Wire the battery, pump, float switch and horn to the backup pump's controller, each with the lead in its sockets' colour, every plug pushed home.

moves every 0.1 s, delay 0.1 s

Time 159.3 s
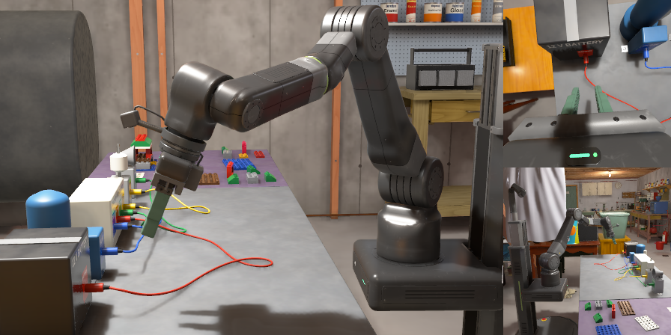C511 R458573489462593497494500600029e548497550

hold
hold
hold
hold
hold
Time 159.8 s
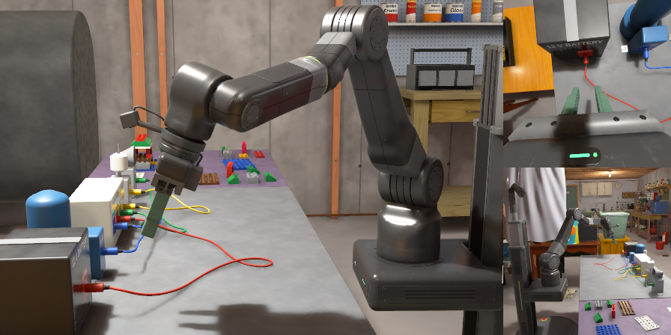C511 R458573489462593497494500600029e548497550

hold
hold
hold
hold
hold
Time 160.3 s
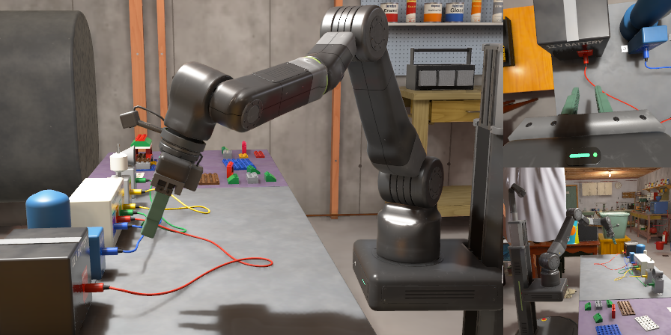C511 R458573489462593497494500600029e548497550

done
